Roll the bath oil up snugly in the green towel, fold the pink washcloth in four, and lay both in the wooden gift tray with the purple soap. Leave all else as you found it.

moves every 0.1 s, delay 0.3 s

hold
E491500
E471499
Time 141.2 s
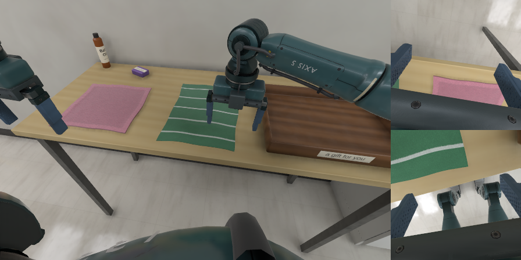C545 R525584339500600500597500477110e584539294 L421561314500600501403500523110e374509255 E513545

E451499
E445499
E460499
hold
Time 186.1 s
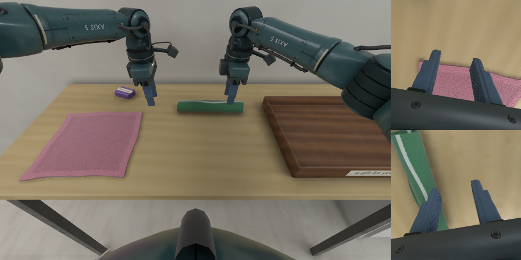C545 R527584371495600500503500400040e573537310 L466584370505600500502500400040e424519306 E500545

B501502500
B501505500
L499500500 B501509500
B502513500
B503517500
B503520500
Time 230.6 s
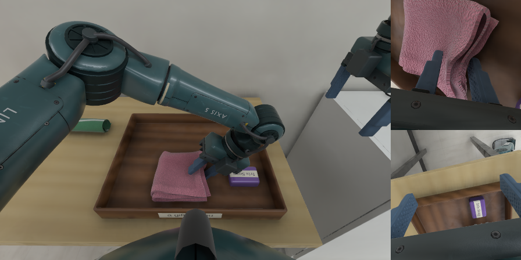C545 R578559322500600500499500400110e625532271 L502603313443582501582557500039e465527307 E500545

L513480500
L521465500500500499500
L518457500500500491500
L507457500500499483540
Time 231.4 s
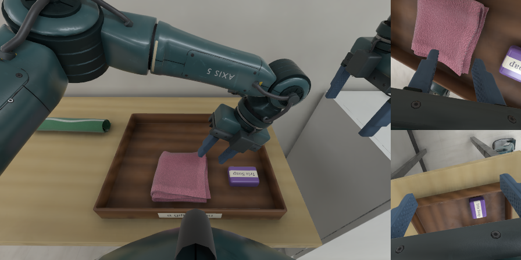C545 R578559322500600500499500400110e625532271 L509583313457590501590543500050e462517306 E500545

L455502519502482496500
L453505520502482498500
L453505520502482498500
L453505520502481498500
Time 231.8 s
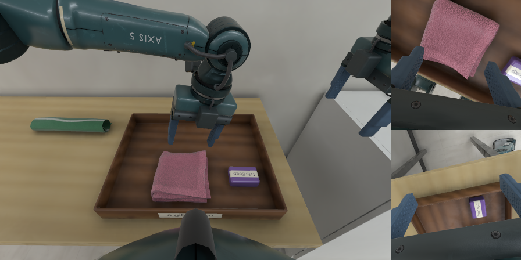C545 R578559322500600500499500400110e625532271 L498577318476597499596524514081e437512307 E500545

L453505520502481498500
L453505520502482498500
L453505520503482498500
L453505520503481498500e469504484
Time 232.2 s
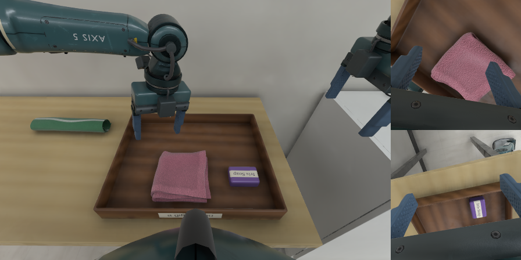C545 R578559322500600500499500400110e625532271 L475579328481598496588519544085e418514303 E500545

L453505521502481498500e472504484
L453504521502482498500
L454505521503482498500
L454505521503482498500
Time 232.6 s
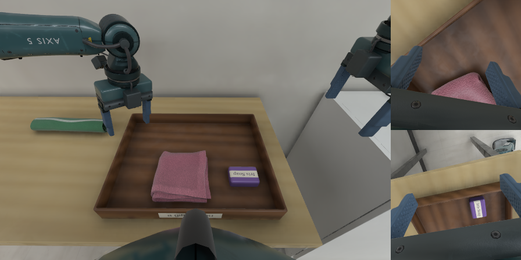C545 R578559322500600500499500400110e625533271 L455581336486599495573514567085e403517297 E500545

L453505521503482498500
L453504521502482498500
L453504521502481498500
L453505521503481498500
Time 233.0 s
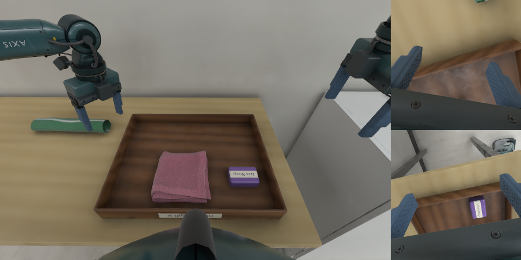C545 R578559322500600500499500400110e625533271 L434583345491600495553509585085e393520290 E500545

L453505521503482498500
L453504521503482498500
L454504522503482498500
L457504520503483498500e504504506
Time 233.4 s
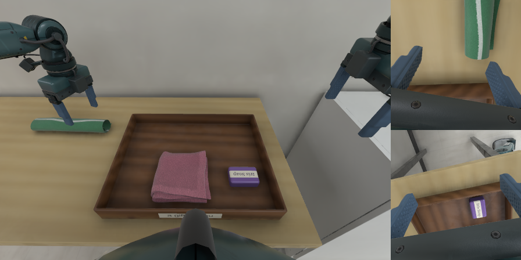C545 R578559322500600500499500400110e625533271 L414585354496600497528504596085e388524287 E500545

L473503513502489499500
hold
hold
L501499500
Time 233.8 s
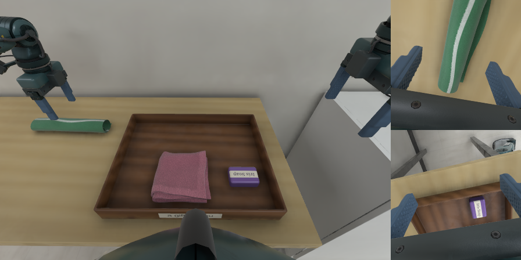C545 R578559322500600500499500400110e625533271 L395587362500600500502500600085e388527287 E500545

hold
hold
L498517501500503500500
L496534502500506500500
L496539502500505500500
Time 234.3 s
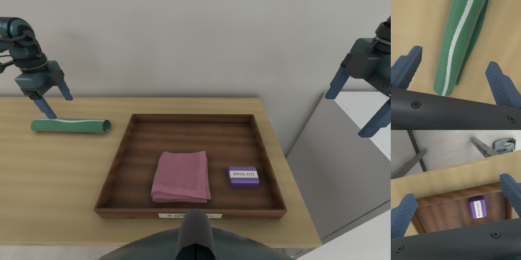C545 R578559322500600500499500400110e625533271 L394587363500600500501500600085e389527288 E500545

L498532501500503500500
R500500500 L500528500
L500526500
L500516500
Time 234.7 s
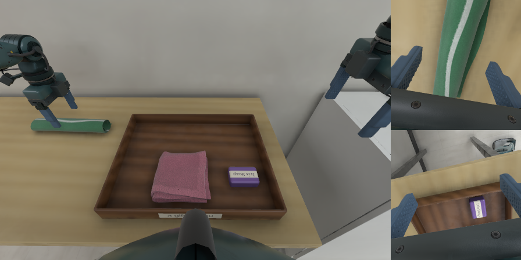C545 R578559322500600500499500400110e626533271 L393598364500600500507500600085e389532289 E500545

L500505500
L500500500
L500500500500500500492
hold
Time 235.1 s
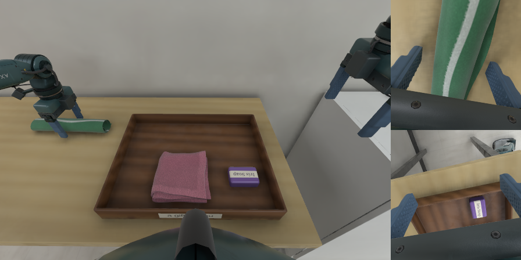C545 R577559322500600500499500400110e625533271 L393608364500600500508500600085e390537290 E500545

L500500500500500500492
L500500500500500500492
L500500500500500500492
L500500500500500500492
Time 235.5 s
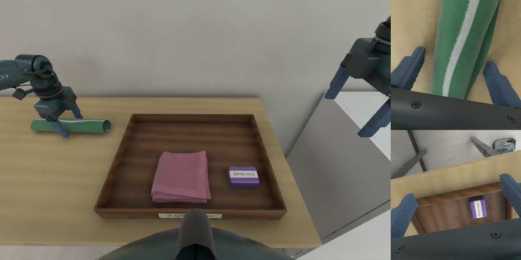C545 R577559322500600500499500400110e625533271 L393609364500600500508500600077e390537290 E500545

L500500500500500500492
L500500500500500500492
L500500500500500500492
L500500500500500500492
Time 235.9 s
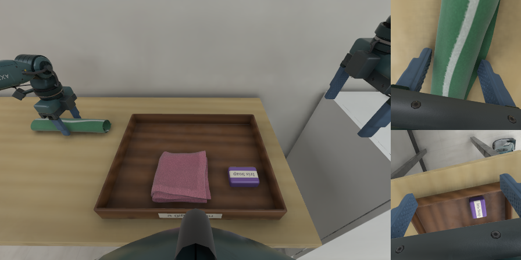C545 R577559322500600500499500400110e625533271 L393609364500600500508500600061e390537290 E500545

L500500500500500500492
L500500500500500500492
hold
hold
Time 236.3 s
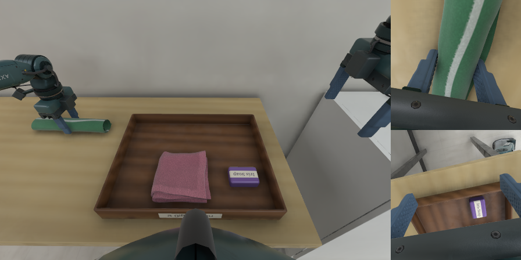C545 R577559322500600500499500400110e625533271 L393609364500600500508500600046e390537290 E500545

L500500500500500500492
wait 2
L500481500
L500462500
L500451501
L501452500
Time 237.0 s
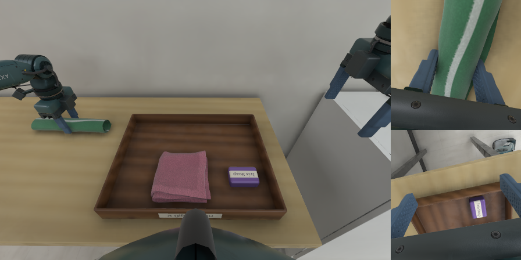C545 R577559322500600500499500400110e625533271 L393608364500600500508500600044e390537290 E500545

L502455500
L506459499
L514465499
L523472499500499500500e506484502
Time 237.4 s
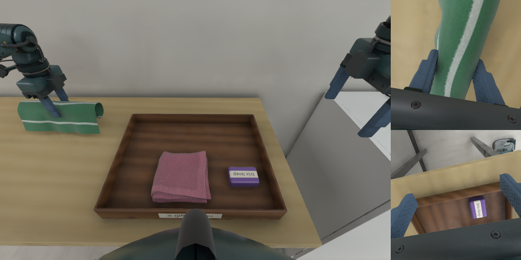C545 R577559322500600500499500400110e625533271 L393588364500600500508500600044e389529289 E500545

L532481498
L540488497
L547494497500499500500
L552499497
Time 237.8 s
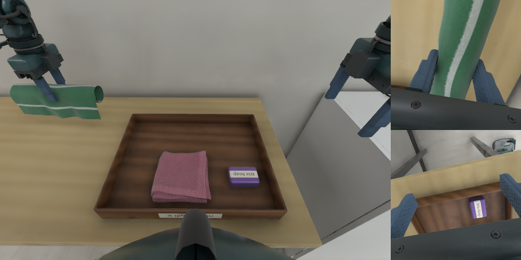C545 R577559322500600500499500400110e625533271 L399576363500600500508500600044e390523288 E500545

L555501496500499500500
L555501496
L555501496499499499500
L555501497500498499500e523494514
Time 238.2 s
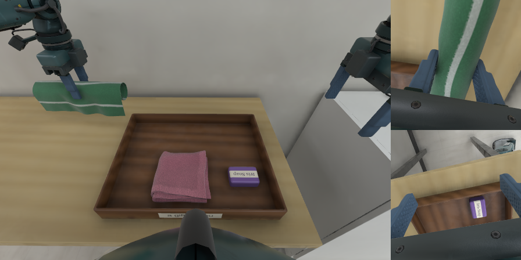C545 R577559322500600500499500400110e625532271 L421573362499600501506499600044e394519291 E500545

L555501497500498500500e526493514
L554500496e529494515
L555501496500499500500
L555501497
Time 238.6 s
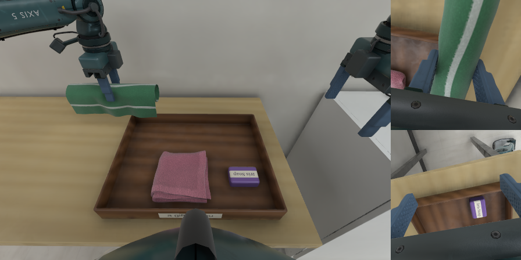C545 R577559322500600500499500400110e625532271 L442573361500600500505500600044e402518296 E500545

L555501497500499499500
L554500497500499499500
L554501497500499500500
L552503497500499500500
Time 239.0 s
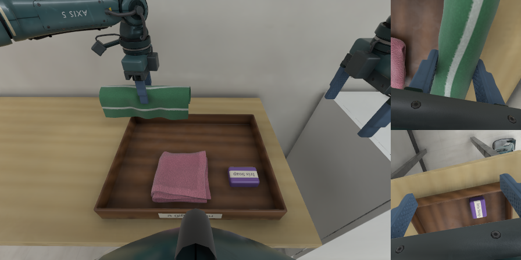C545 R577559322500600500499500400110e625533271 L468574359499600500503500600044e416516303 E500545

L543510497
L532518498501499500500
L518529499
L508536500
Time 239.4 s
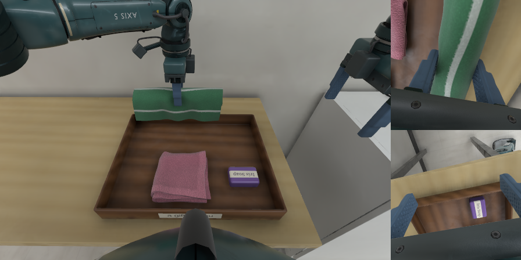C545 R577559322500600500499500400110e625533271 L491576358500600500502500600044e433517308 E500545

L502539499
L500538496
L500533491
L499527486
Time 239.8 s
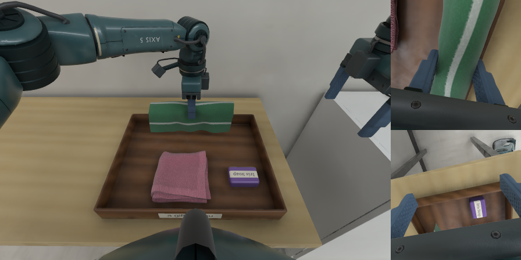C545 R577559322500600500499500400110e625533271 L498589357499600500501500600044e440523310 E500545

L499521482
L499516480
L500510479
L500507480
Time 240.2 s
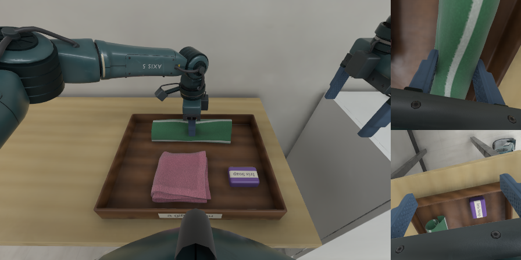C545 R577559322500600500499500400110e625533271 L498601354499600500501500600044e439529311 E500545

L500503488
hold
L500500499499500500500
hold
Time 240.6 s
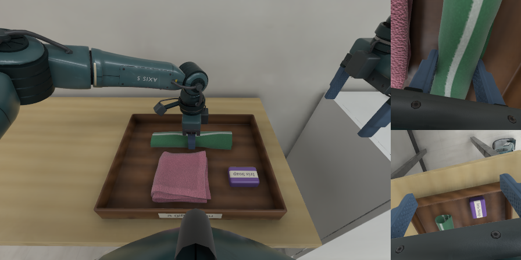C545 R577559322500600500499500400110e625533271 L498607345500600501501499600044e435529310 E500545

L500500500500500500516
hold
hold
hold
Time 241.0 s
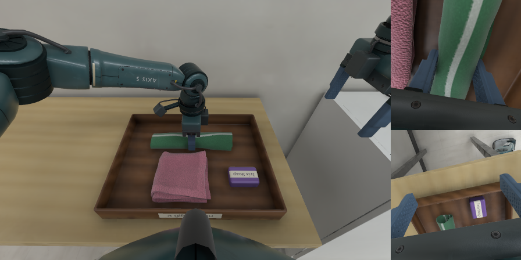C545 R577559322500600500499500400110e625533271 L498607344500600500501500600044e435529310 E500545

L500498500
L500484500
L500469500e498482497
L499461499e496477495
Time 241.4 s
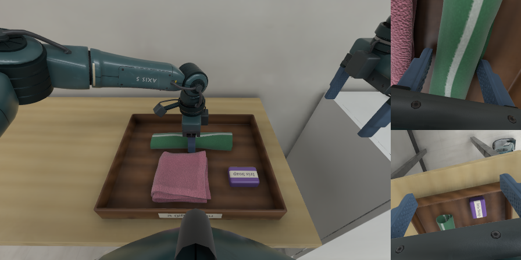C545 R577559322500600500499500400110e625533271 L498607345500600500501500600060e435529310 E500545

L497461496500500500540e493477494
L492459491499500500540
L487458485499500500540
L482457480500500500536
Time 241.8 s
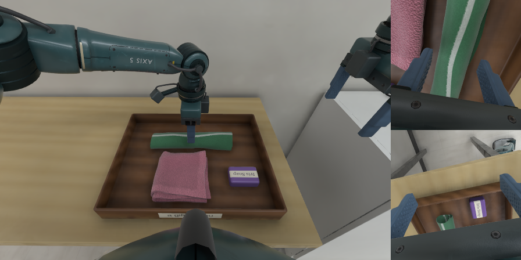C545 R577559322500600500499500400110e625532271 L497594344500600501501499600061e433523309 E500545

L481456477
L480456476
L481459477
L488474485
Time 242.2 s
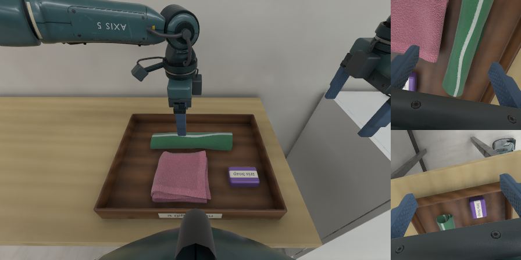C545 R577559322500600500499500400110e625533271 L491576337500600501501499600097e426513305 E500545

L496491495
hold
hold
hold
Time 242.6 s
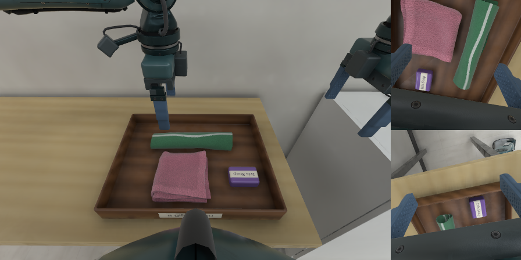C545 R577559322500600500499500400110e625533272 L485562330500600501501499600110e417505298 E500545

hold
hold
hold
hold
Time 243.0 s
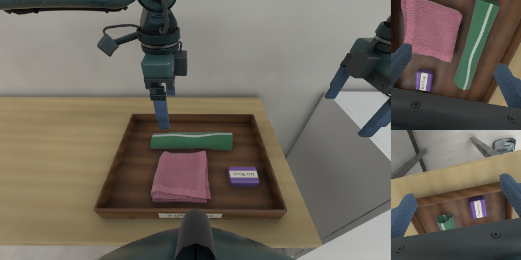C545 R577559322500600500499500400110e625533271 L485562329500600500501500600110e417504298 E500545

hold
hold
hold
hold
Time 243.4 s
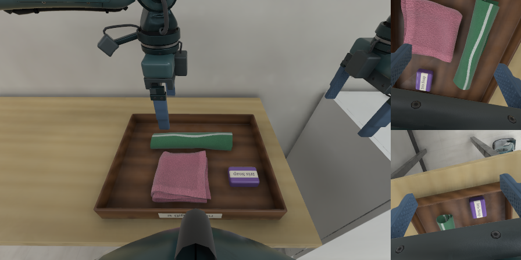C545 R577559322500600500499500400110e625533271 L485562329500600500501500600110e417504298 E500545

done
